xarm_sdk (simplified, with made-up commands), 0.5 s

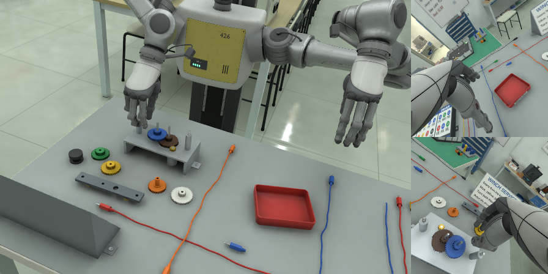R 615 -51 130, 0 0 -100, 100 -10 0, 23, tips 15 31 135, 25 70 135, 7 70 136, -11 43 71. L 601 413 245, 0 0 -100, -100 0 0, 104, tips 9 10 133, 25 -112 135, 6 -113 135, -11 -113 131. Camera 1286 244 648, -78 -15 -61, -27 96 11
right.set_servo_cartesian([615.0, -50.6, 129.8, 179.9, -0.1, 84.4])
right.set_gripper_position(186)
right.move_thumb(15.3, 31.1, 134.6)
right.move_index(25.5, 69.8, 135.4)
right.move_middle(6.6, 70.2, 135.6)
right.move_ring(-10.6, 43.1, 70.7)
left.set_servo_cartesian([600.9, 412.7, 245.3, 179.8, -0.1, -90.0])
left.set_gripper_position(850)
left.move_thumb(8.8, 10.0, 133.1)
left.move_index(24.9, -112.4, 134.9)
left.move_middle(6.5, -112.6, 135.3)
left.move_ring(-11.3, -113.2, 131.3)

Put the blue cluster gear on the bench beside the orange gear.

right.set_servo_cartesian([585.6, -27.0, 95.6, 180.2, 0.1, 84.5])
right.set_gripper_position(191)
right.move_thumb(15.7, 31.2, 134.7)
right.move_index(25.5, 70.2, 136.0)
right.move_middle(6.6, 69.6, 135.6)
right.move_ring(-10.6, 43.1, 70.8)
left.set_servo_cartesian([601.1, 412.6, 245.4, 179.9, -0.1, -90.0])
